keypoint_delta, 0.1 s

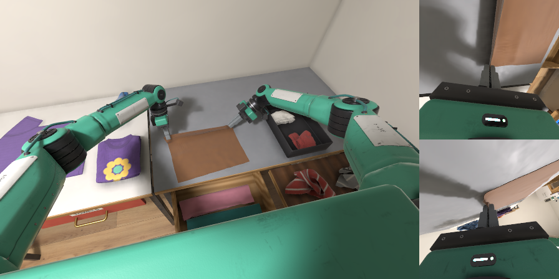R 103 669 572, -72 61 -31, 23 -21 -95, 2. L -191 667 498, 13 95 -29, 22 -32 -92, 2. Base. Head -12 54. Camera 1507, 0 81 58, 100 0 0

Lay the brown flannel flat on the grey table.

R500506508500502505502500497 L497509508500497493498500501 B500500500
